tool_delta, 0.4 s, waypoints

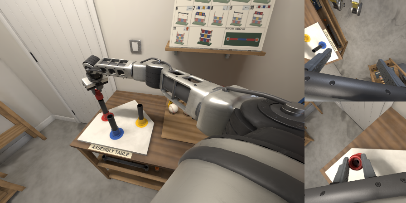R -329 341 503, -37 87 33, 66 0 75, 28. L -302 16 -22, 0 100 0, -73 0 -68, 110. Base. Head -43 40. Camera 586, 0 64 77, 100 0 0

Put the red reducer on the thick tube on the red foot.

R498498506500500500490 L500499500 B500500500 E500500
